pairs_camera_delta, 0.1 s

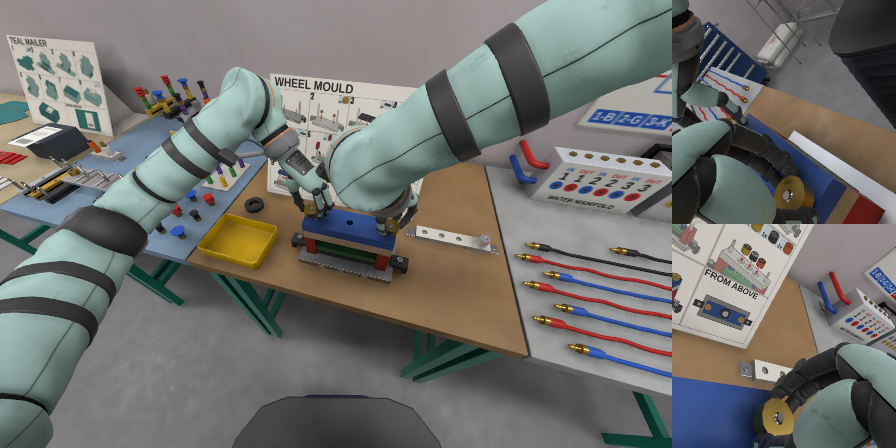R 101 4 411, 0 64 76, 81 -44 38, 23, tips 12 22 104, 20 58 105, 5 59 105. L -50 -28 439, 1 64 77, -87 -38 32, 23, tips 15 -22 104, 20 -57 104, 5 -58 105. Base. Head 1 39. Camera 1302, 0 -64 -77

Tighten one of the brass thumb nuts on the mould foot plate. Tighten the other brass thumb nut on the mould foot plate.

R: position x=+0 y=+0 z=+0 rotation rx=-0.1 ry=+0.1 rz=-0.1 grip=+2 thumb thumb_x=+1 thumb_y=-1 thumb_z=+0 index index_x=+0 index_y=+2 index_z=+0 middle middle_x=+0 middle_y=+1 middle_z=+0 | L: position x=+1 y=-1 z=+0 rotation rx=-0.1 ry=-0.2 rz=+0.1 grip=+2 thumb thumb_x=+0 thumb_y=+1 thumb_z=+0 index index_x=+0 index_y=+0 index_z=+0 middle middle_x=+0 middle_y=-1 middle_z=+0 | base forward=+0 left=+0 turn_left=+0.0 | head pan=+0.1 tilt=+0.0
